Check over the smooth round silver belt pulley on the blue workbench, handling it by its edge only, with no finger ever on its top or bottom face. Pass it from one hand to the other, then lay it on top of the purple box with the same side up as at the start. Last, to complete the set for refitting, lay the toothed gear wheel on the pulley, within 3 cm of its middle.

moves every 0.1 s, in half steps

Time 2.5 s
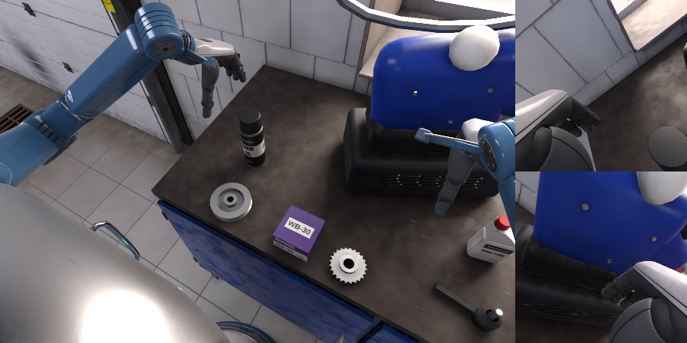C554 R590647349499600500551500586136t521485675i530648677m506649678r482650673l460647646e597640227 L464645426499600500449499414137t521516675i530351677m506351678r482350673l460353646e351639387

R499498498 L499498498
Lm500502500
Li497500500m500528498r500515502l500503502
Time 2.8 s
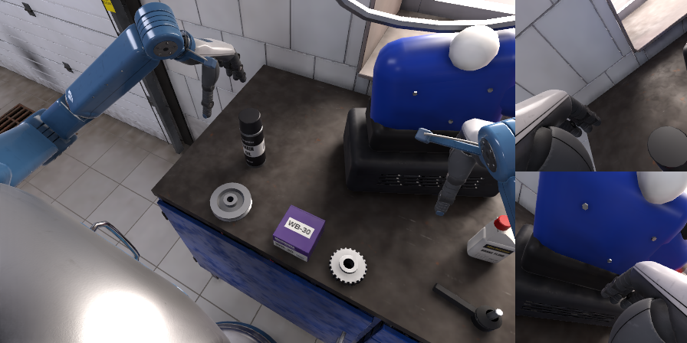C554 R590647349499600500551501586136t521485675i530648677m506649678r482650673l460647646e597640227 L464645426499600500449499414137t521516675i530351677m506351678r482350673l460353646e351639387

L497498499i494500500m500561479r500559491l502532509
Li493500499m502575446r502583458l508576494
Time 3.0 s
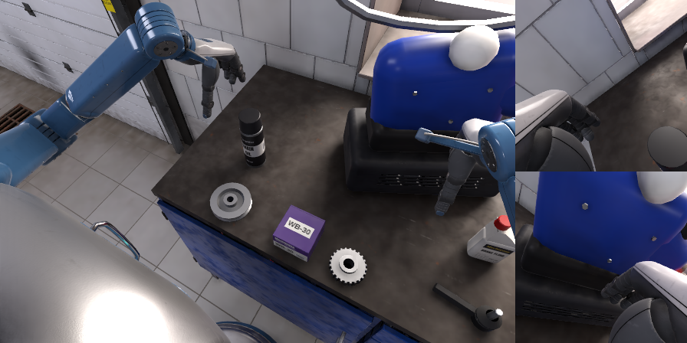C554 R590647349499600500551501586136t521485675i530648677m506649678r482650673l460647646e597640227 L464645426499600500449499414125t521516675i526352677m505387672r482378673l461364651e351639387

Lm503551441r504566425l510584453
Lm502520460r503528437l506547435
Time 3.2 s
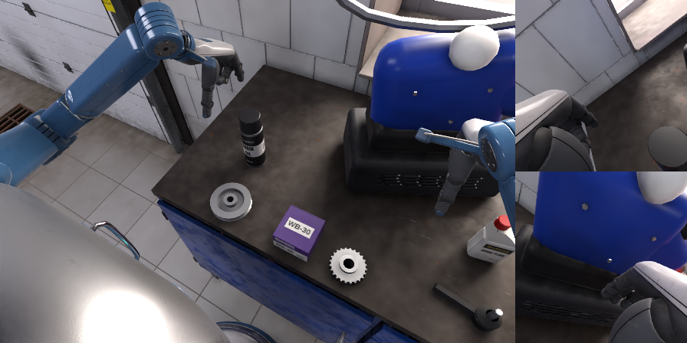C554 R590647349499600500551501586136t521485675i530648677m506649678r482650673l460647646e597640227 L464645426499600500449499414102t521516675i522352676m508434626r484439626l468434634e351639387

R497498499 Li499500500r501504469l501510455
Lm501501491l500499481
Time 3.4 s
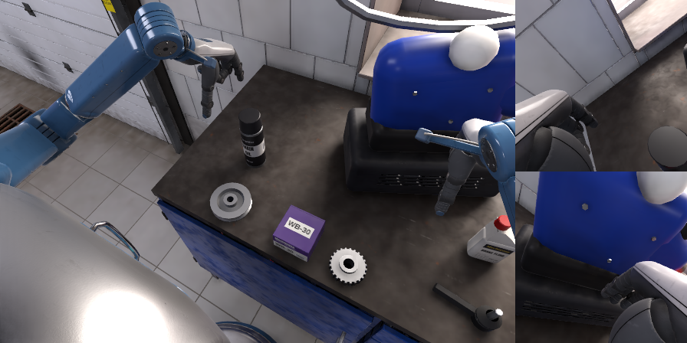C554 R590647349499600500551501586136t521485675i530648677m506649678r482650673l460647646e597640227 L464645426499600500449499414100t521516675i522351676m508438612r486443596l469445592e351639387

Lr500500498l501500494
Lm500500496
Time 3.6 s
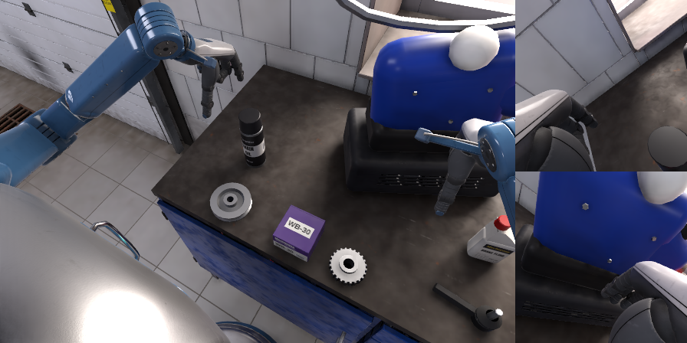C554 R590647349499600500551501586136t521485675i530648677m506649678r482650673l460647646e597640227 L464645426499600500449499414100t521516675i522352676m509438607r486443595l469445586e351639387

Ll501500498
hold
Ll500500499
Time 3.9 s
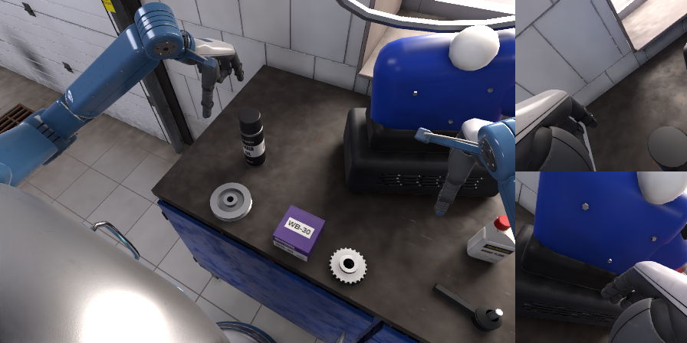C554 R590647349499600500551501586136t521485675i530648677m506649678r482650673l460647646e597640227 L464645426499600500449499414100t521516675i522352676m509438606r486443594l470445585e351639387

Ri498500500m500488500r500497501
Ri495500500m500457491r500465500l501486506
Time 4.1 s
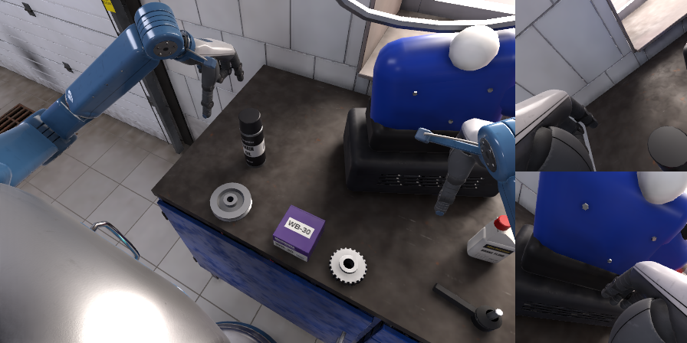C554 R590647349499600500551501586136t521485675i529648677m506639678r482646674l460646646e597640227 L464645426499600500449499414100t521516675i522352676m509438606r486443594l469445585e351639387

Ri493500499m501426462r501423476l505444506
Ri494500499m503434441r503420439l510414475
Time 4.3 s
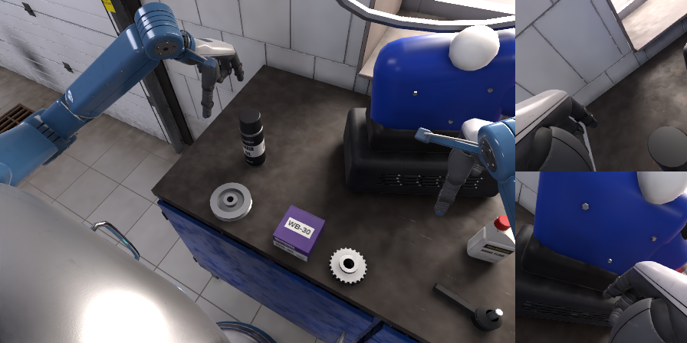C554 R590647349499600500551501586109t521485675i524648676m504582651r482584658l463603654e597640227 L464645426499600500449499414100t521516675i522352676m509438606r486443594l469445585e351639387

Rm507465444r504454427l508433440
Rm502490474r502488452l504471440
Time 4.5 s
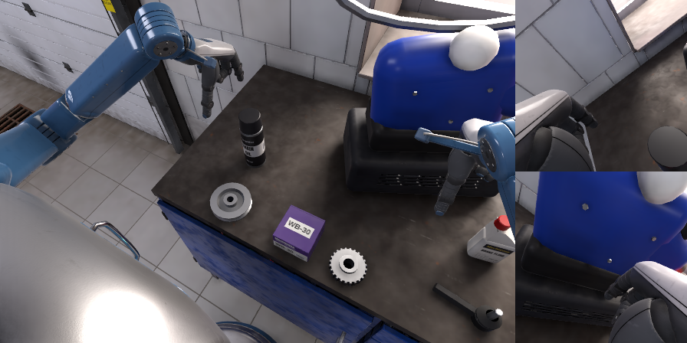C554 R590647349499600500551501586100t521484675i522648676m509563613r486557603l470554605e597640227 L464645426499600500449499414100t521516675i522352676m509438606r486443594l469445585e351639387

Rm500498488l501498471
Rr500500497l501500493
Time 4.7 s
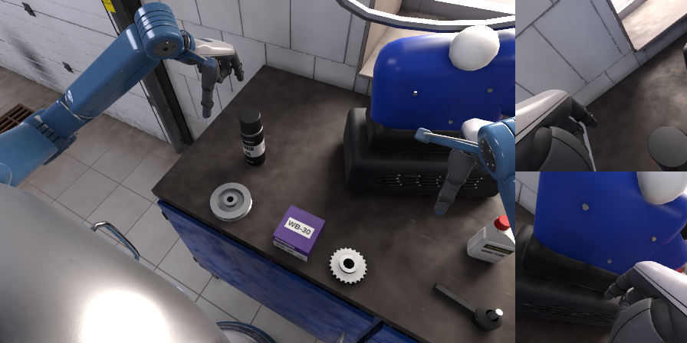C554 R590647349499600500551501586099t521484675i521648676m509562608r486557595l470554590e597640227 L464645426499600500449499414100t521516675i522352676m509438606r486443594l469445585e351639387

Rr500500498l501500497
Rr500500499
Rl501500497
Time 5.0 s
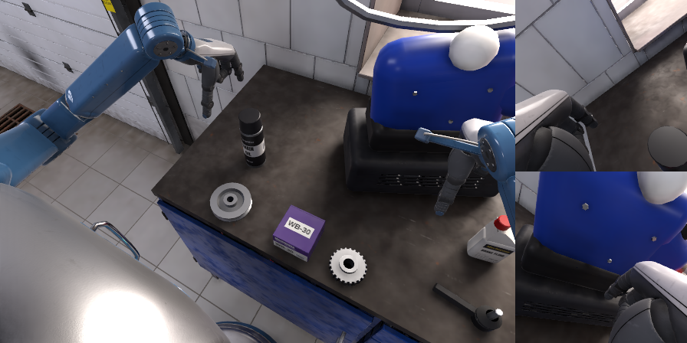C554 R590647349499600500551501586099t521484675i521648676m509562606r486557594l470554587e597640227 L464645426499600500449499414100t521516675i522352676m509438606r486443594l469445585e351639387

Rl501501498
Rl500501498
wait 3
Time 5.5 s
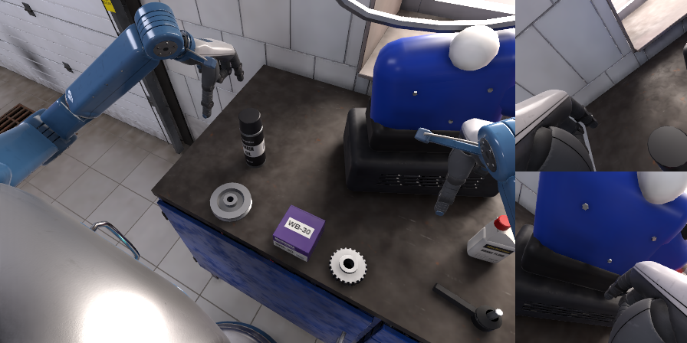C554 R590647349499600500551501586099t521484675i521648676m509562606r486557594l470555585e597640227 L464645426499600500449499414100t521516675i522352676m509438606r486443594l469445585e351639387

R471508491503500503500t500501500 L480512475496504495500
R442518487505500509500t500502501i500498501 L462526454492506490500
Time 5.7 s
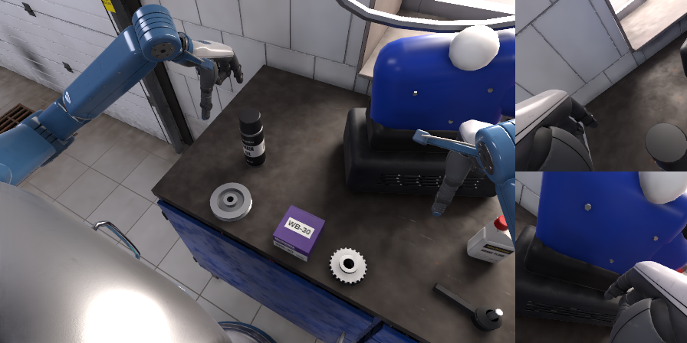C554 R587648349498600501551500586098t521485675i521648676m509562606r486557594l470555585e596640227 L462647423501600498448499415100t521516675i522352676m509438606r486443594l469445585e349639386

R415526484507500512500i500499501 L446538434490510484500
R407526485509500512500t500504501i500495502 L442538427488510483500
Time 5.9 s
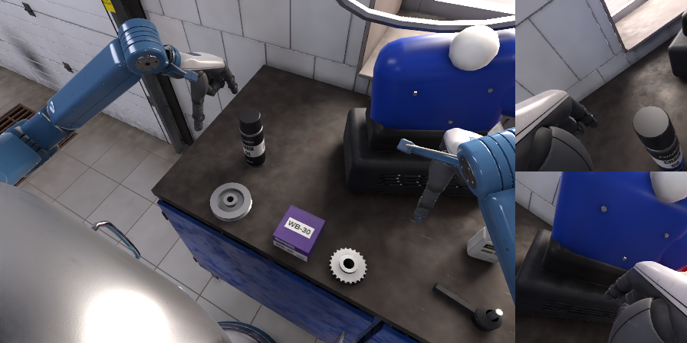C554 R578651347493600504551500586097t521486676i521647677m509562606r486557594l470555585e594644225 L457651416507600495445499417100t521516675i521352676m509438606r486443594l469445585e340640380

R408530487509500512500t500502501i500498501 L445540424488510483500
R414530491507500514500 L452536426486510486500e397476438
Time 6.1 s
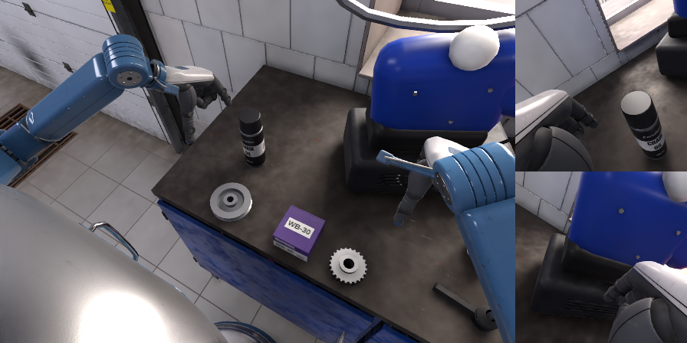C554 R568654346490599507551499586093t521488676i521644678m509562606r486557594l470555585e591648223 L452655408512599490442499419100t521516675i521352676m509438606r486443594l469445585e329640372

R417530494508498516500i500501500 L460536425486512486500e389436451
R409532495509498518500 L472542417486512484500e385396465
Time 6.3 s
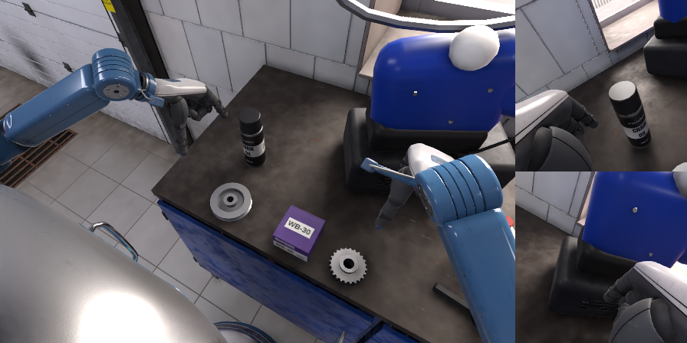C554 R560657346484598510551499586094t521488676i521644678m509562606r486557594l470555585e587652221 L449658401516598486438499421100t521516675i521352676m509438606r486443594l469445585e317635367

R398534494509500518500t500501500 L485548405485512482500e401390472
R392536496509500518500 L509552401484512480500e444444474
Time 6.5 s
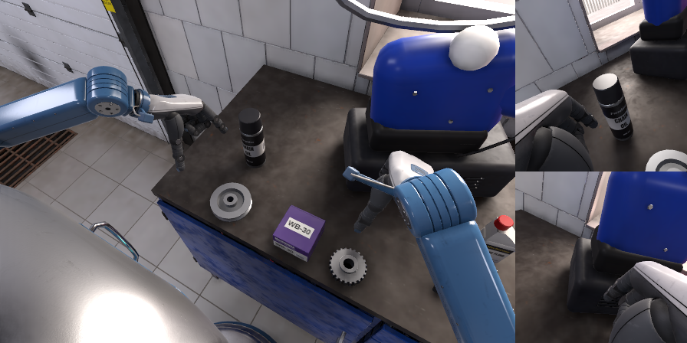C554 R549660346478597513551500586093t521489676i521645677m509562606r486557594l470555585e583657221 L448663391521596480435499424100t521516675i521352676m509438606r486443594l469445585e307623364

R394536500511500519500 L531554408482512481500
R401536502511500519500i500499500 L545558420482512481500
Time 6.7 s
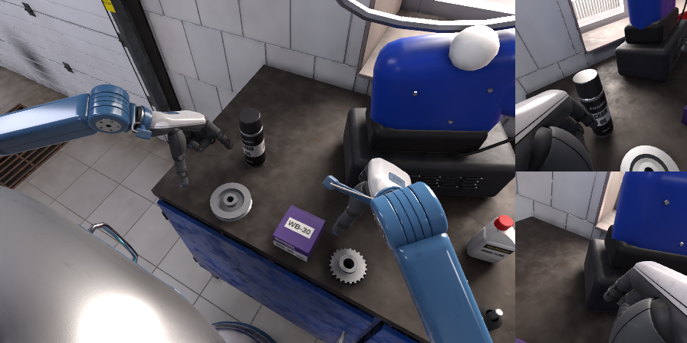C554 R538664346472594517551500586093t521489676i521645677m509562606r486557594l470555585e577663220 L452669382526593474432498427100t521516675i521352676m509438606r486443594l469445585e304623361

R407534502511500517500 L546558434485512482500
R420528501510500516500 L539560450491508486500
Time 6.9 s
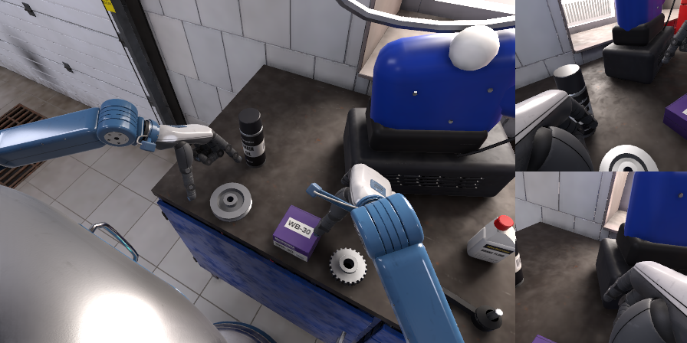C554 R528667347466592520551500586092t521489676i522643678m509562606r486557594l470555585e571668218 L457675375530590468429499430100t521516675i521352676m509438606r486443594l469445585e306629359

R430524502509500514500 L528560464495504491500
R447518500506500511500 L514554480
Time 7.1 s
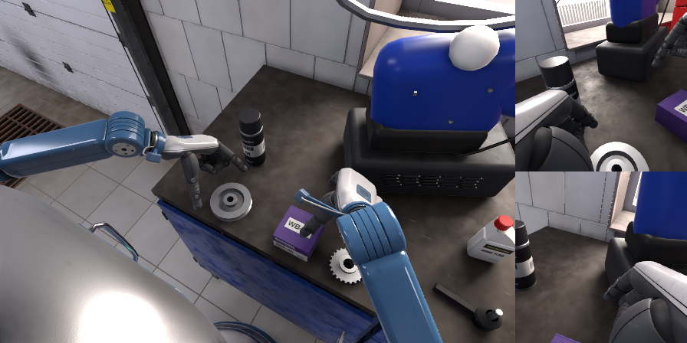C554 R521669348463590523552500586092t521489676i522644677m509562606r486557594l470555585e565672217 L459681372531589467428500431100t521516675i521352676m509438606r486443594l469445585e307635356

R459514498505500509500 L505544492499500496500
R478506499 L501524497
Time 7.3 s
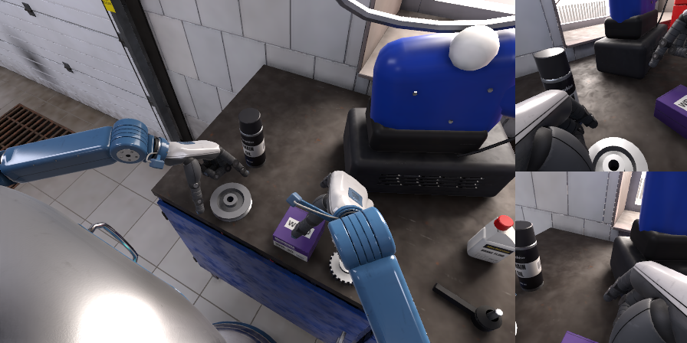C554 R517670348460588524552500586092t521489676i522644677m509562606r486557594l470555585e562674216 L460685372532588466428500431100t521516675i521352676m509438606r486443594l469445585e308637354

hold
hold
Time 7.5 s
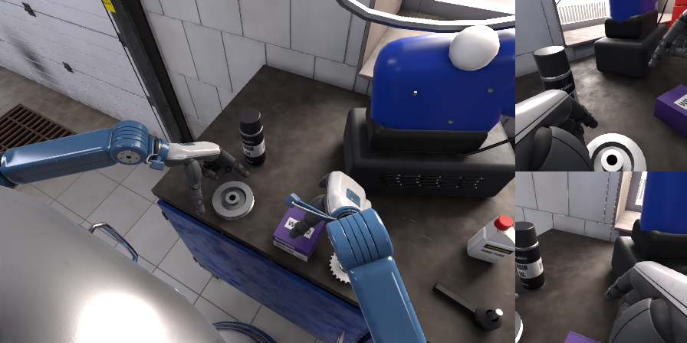C554 R517670348460588524552500586092t521489676i522644677m509562606r486557594l470555585e561675216 L460686372533588466428500431100t521516675i521352676m509438606r486443594l469445585e307637353

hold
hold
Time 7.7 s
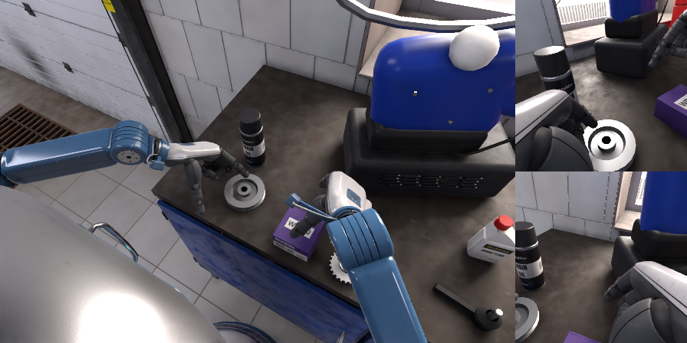C554 R517671348460588524552500586092t521489676i522644677m509562606r486557594l470555585e561675216 L460686372533588466428500431100t521516675i521352676m509438606r486443594l469445585e307637353

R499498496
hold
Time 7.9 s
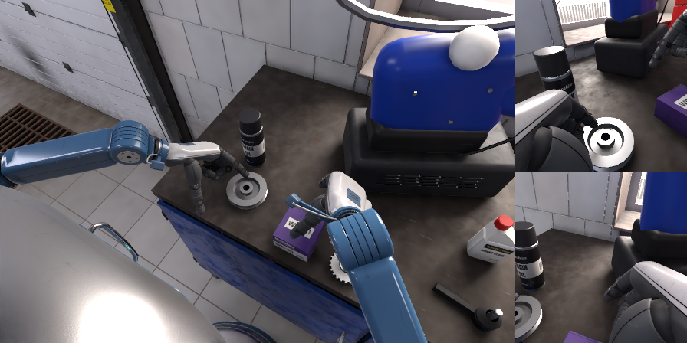C554 R517671348460588524552500586092t521489676i522644677m509562606r486557594l470555585e561675216 L460686372533588466428500431100t521516675i521352676m509438606r486443594l469445585e307637353

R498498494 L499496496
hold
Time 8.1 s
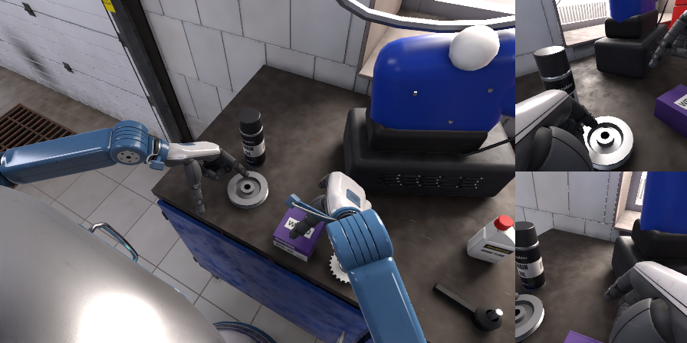C554 R517671348460588524552500586092t521489676i522644677m509562606r486557594l470555585e561675215 L459685372533588466428500431100t521516675i521352676m509438606r486443594l469445585e307637353

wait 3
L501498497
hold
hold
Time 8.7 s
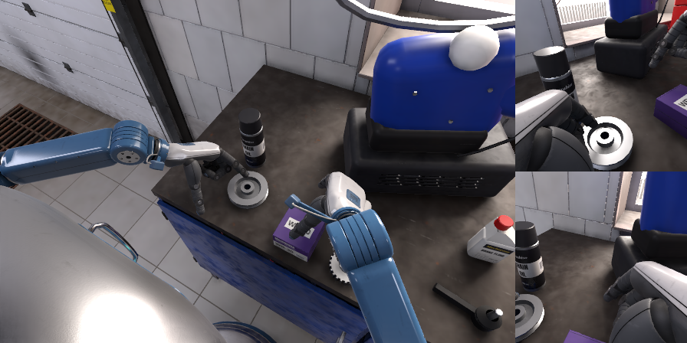C554 R517670348460588524552500586092t521489676i522644677m509562606r486557594l470555585e561675215 L460685372533588466428500431100t521516675i521352676m509438606r486443594l469445585e307637353

hold
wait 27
L504500499500490500500
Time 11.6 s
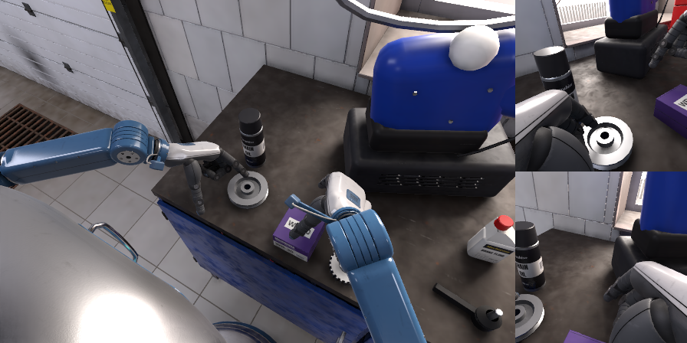C554 R517670348460588524552500586092t521489676i522644677m509562606r486557594l470555585e561675215 L460685372533588466428500431100t521516675i521352676m509438606r486443594l469445585e307637353

L506500500500480500500
L511500500500470500500
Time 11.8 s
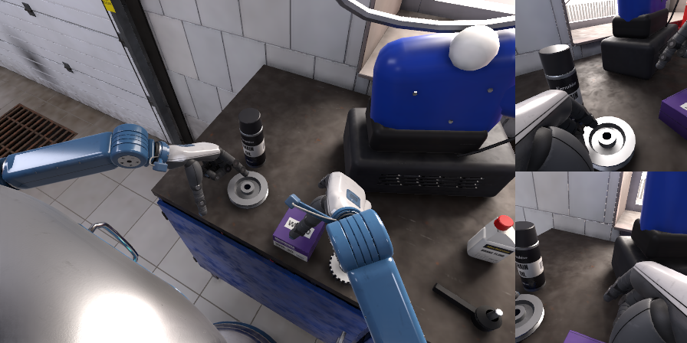C554 R517671348460588524552500586092t521489676i522644677m509562606r486557594l470555585e561675215 L460686372536588469434500425100t521516675i521352676m509438606r486443594l469445585e308640351

L514498503500464500500
L515500505500460500500
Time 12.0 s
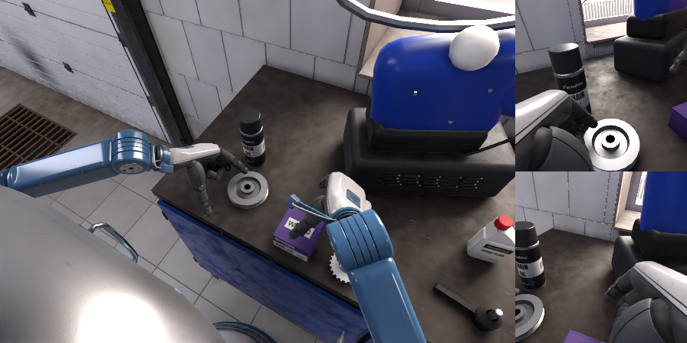C554 R517670347460588524552500586092t521489676i522644677m509562606r486557594l470555585e561675215 L462686373540588473445500417100t521516675i521352676m509438606r486443594l469445585e310646347

L515500505501458502500
L517500505503458501500
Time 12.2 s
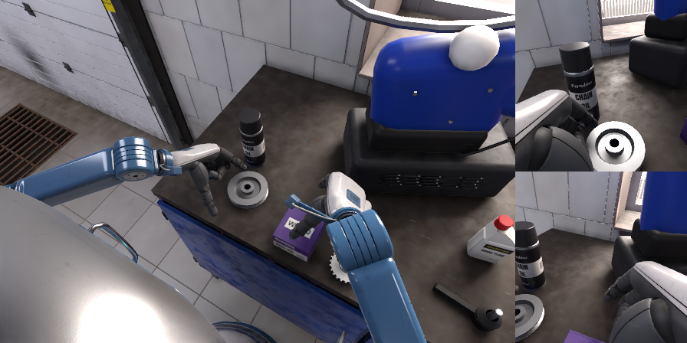C554 R517670347460588524552500586092t521489676i522644677m509562606r486557594l470555585e561675215 L463686374543588479458499409100t521516675i521352676m509438606r486443594l469445585e314654341

L518500502503460501500
L518500502501460502500
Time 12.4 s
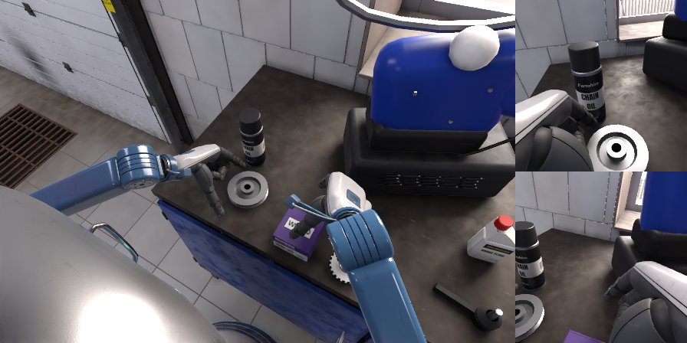C554 R517670348460588524552500586092t521489676i522644677m509562606r486557594l470555585e561675215 L465686375545588486470500405100t521516675i521352676m509438606r486443594l469445585e320663335

L517500505501460502500
L517500505501460502500
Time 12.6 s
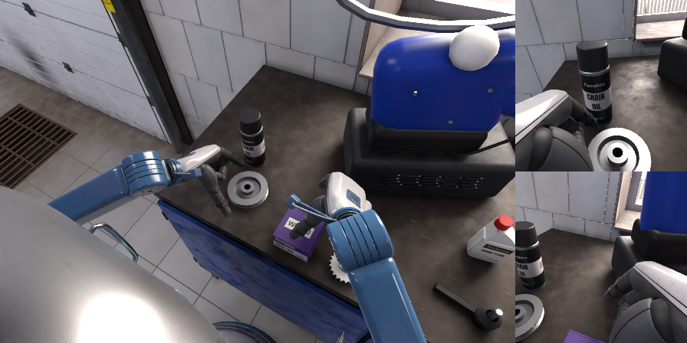C554 R517670347460588524552500586092t521489676i522644677m509562606r486557594l470555585e561675215 L467686376547588490481499402100t521516675i521352676m509438606r486443594l469445585e327670330

L517500505501460502500
L518500502501460502500
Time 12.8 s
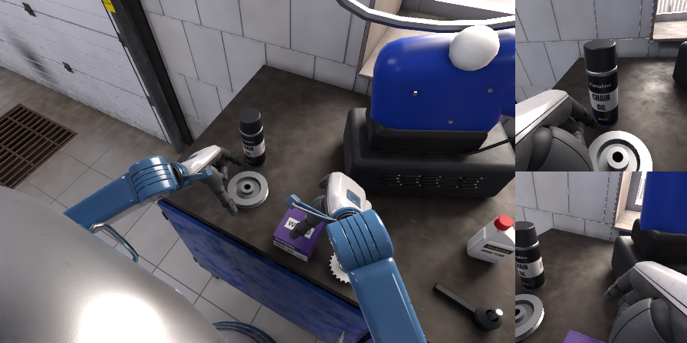C554 R517670347460588524552500586092t521489676i522644677m509562606r486557594l470555585e561675215 L468687377548588498498499400100t521516675i521352676m509438606r486443594l469445585e335677324

L516500503503464501500e583548466
L513500502501468502500e573536473
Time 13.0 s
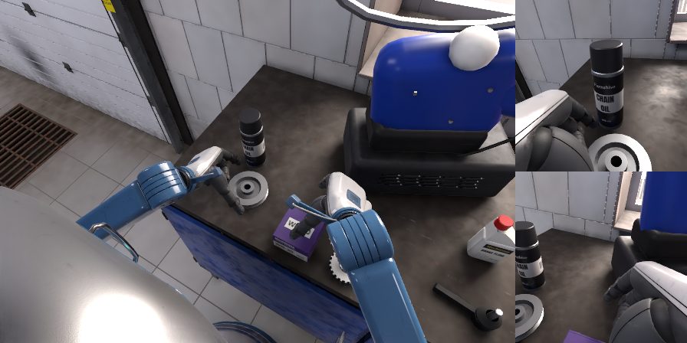C554 R517671347460588524552500586092t521489676i522644677m509562606r486557594l470555585e561675215 L470687378547588505510500401100t521516675i521352676m509438606r486443594l469445585e343682320

L511500502501474502500
L510500503501478502500
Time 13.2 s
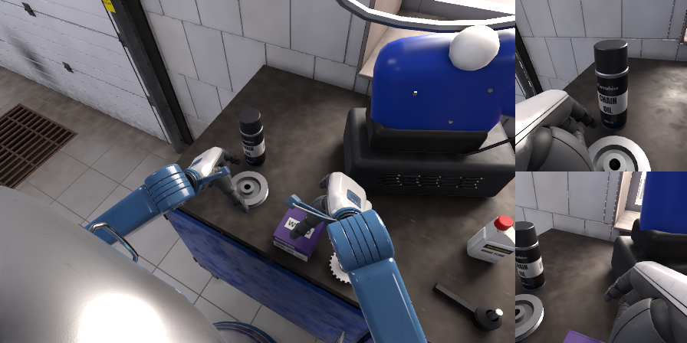C554 R517670347460588524552500586092t521489676i522644677m509562606r486557594l470555585e561674215 L471687378546588508519500402100t521516675i521352676m509438606r486443594l469445585e349684317

L507500502501484502500
L504498501500490500500
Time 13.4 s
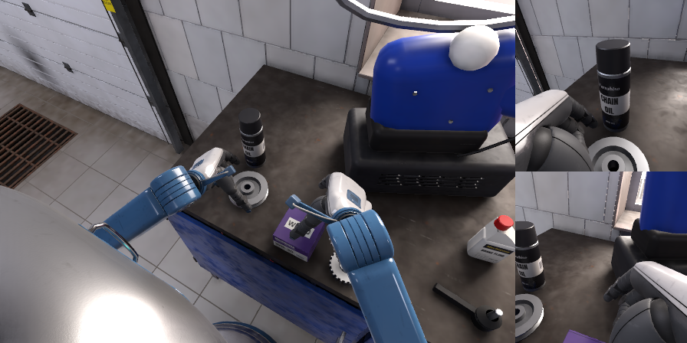C554 R517671347460588524552500586092t521489676i522644677m509562606r486557594l470555585e561674215 L472687378546588511523500403100t521516675i521352676m509438606r486443594l469445585e354686316

R497496499
hold
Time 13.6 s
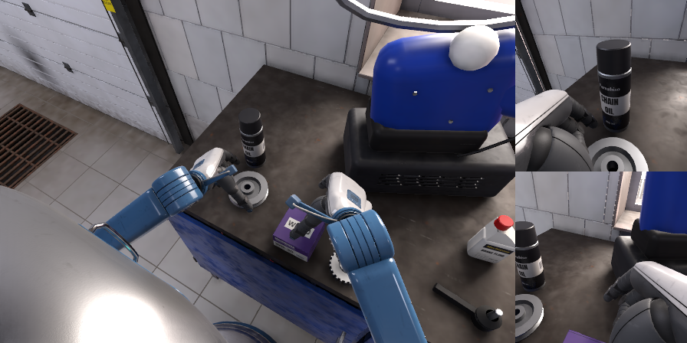C554 R517670347460588524552500586092t521489676i522644677m509562606r486557594l470555585e561674215 L472687379546588511525500403100t521516675i521352676m509438606r486443594l469445585e355687315

L497498499
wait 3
L498498501
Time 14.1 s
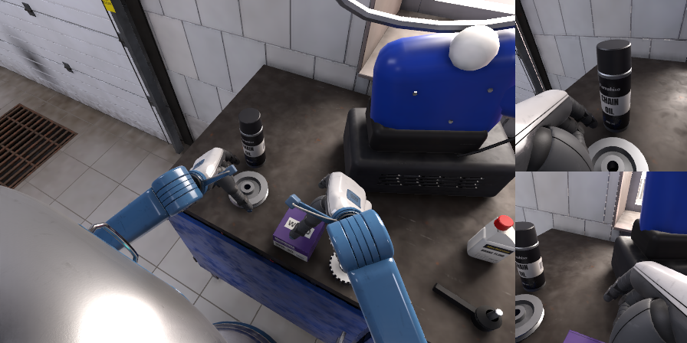C554 R517670347460588524552500586092t521489676i522644677m509562606r486557594l470555585e561674215 L472687379546588511525500403100t521516675i521352676m509438606r486443594l469445585e355687315

hold
hold
L497500499
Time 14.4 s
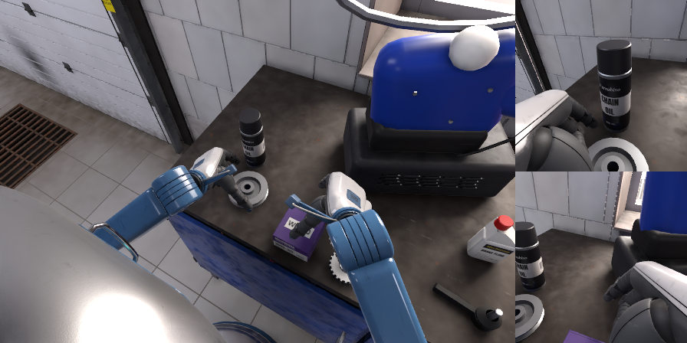C554 R517670347460588524552500586092t521489676i522644677m509562606r486557594l470555585e561674215 L472687379546588511525500403100t521516675i521352676m509438606r486443594l469445585e355687315

hold
hold
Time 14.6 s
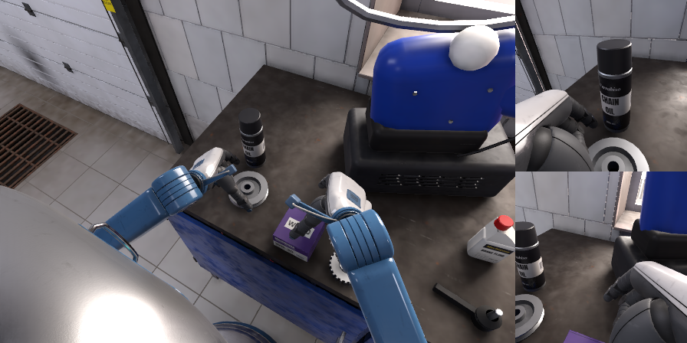C554 R517670347460588524552500586092t521489676i522644677m509562606r486557594l470555585e561674215 L472687379546588511525500403100t521516675i521352676m509438606r486443594l469445585e355687315

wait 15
Lt500497501i500503501
L497502499
L497506497501498502500
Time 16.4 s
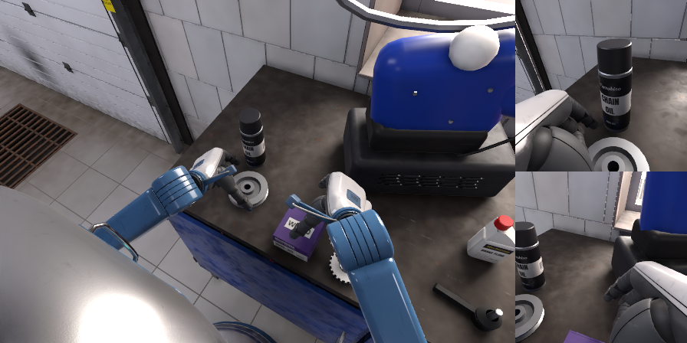C554 R517670347460588524552500586092t521489676i522644677m509562606r486557594l470555585e561674215 L472688379546588511525500403096t522513676i522354677m509438606r486443594l469445585e354687315

L497510497
L499510496
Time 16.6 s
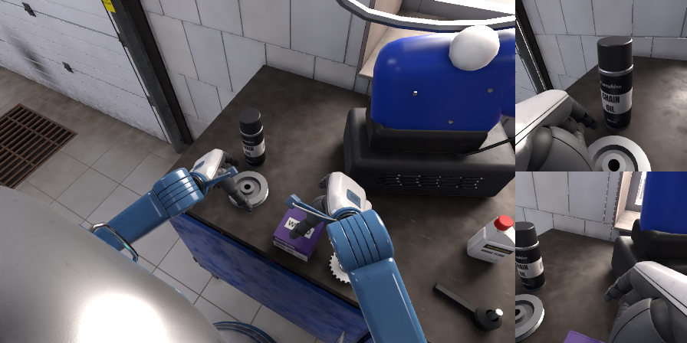C554 R517670347460588524552500586092t521489676i522644677m509562606r486557594l470555585e561674215 L472689379545589512526500403096t522513676i522355677m509438606r486443594l469445585e355687314

L499510498
L499508498
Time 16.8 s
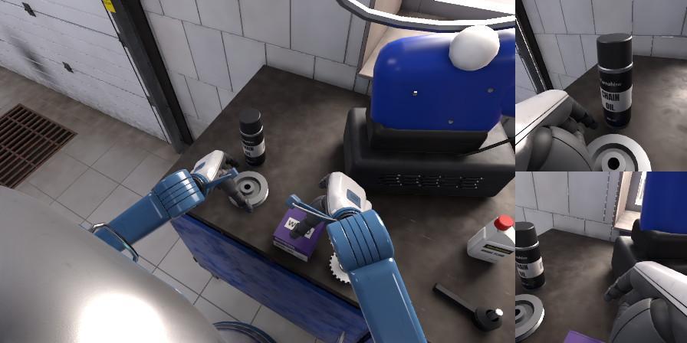C554 R517670347460588524552500586092t521489676i522644677m509562606r486557594l470555585e561674215 L472690379545589512526500403095t522513676i522355677m509438606r486443594l469445585e354687314

L497508499
L497510499
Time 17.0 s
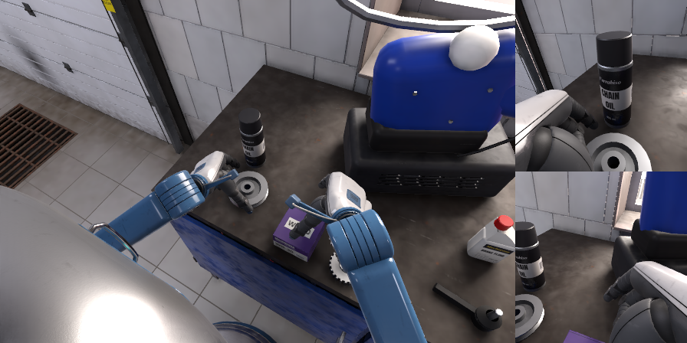C554 R517670347460588524552500586092t521489676i522644677m509562606r486557594l470555585e561674215 L472691379545589512525500403095t522513676i522355677m509438606r486443594l469445585e354687314

L497510499
L499510498
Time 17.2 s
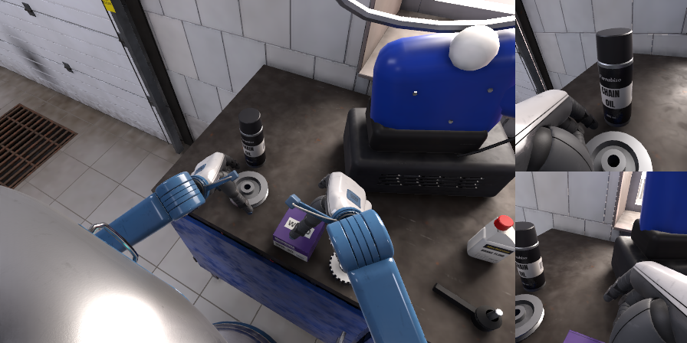C554 R517670347460588524552500586092t521489676i522644677m509562606r486557594l470555585e561674215 L471692379545589512526500403095t522513676i522355677m509438606r486443594l469445585e353687313

L499508498e492498503
L499510498e491498505
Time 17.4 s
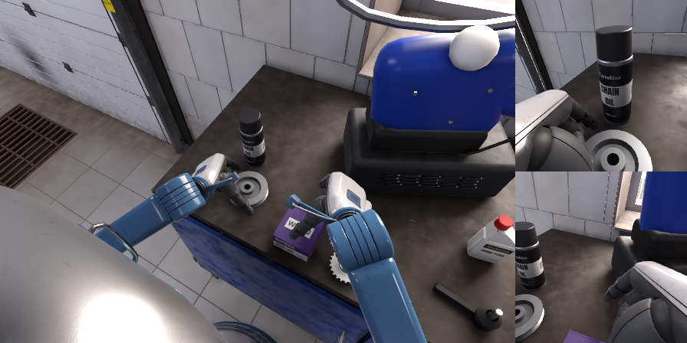C554 R517670347460588524552500586092t521489676i522644677m509562606r486557594l470555585e561674215 L472693379545589512525500403095t522513676i522355677m509438606r486443594l469445585e353686313

L497510499e492498503
L497508499e495500498
